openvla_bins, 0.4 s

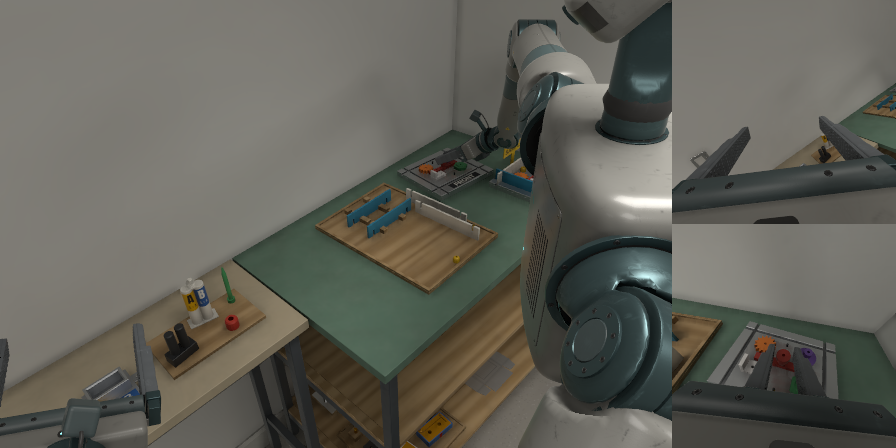R 347 -214 1665, -52 16 84, 71 -47 53, 34. L -301 139 592, -39 -45 80, 91 -4 42, 128. Base. Camera 901, -9 -80 -59

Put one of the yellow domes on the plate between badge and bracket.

127 111 85 126 125 127 67 128 128 128 128 128 128 255 128 128 128
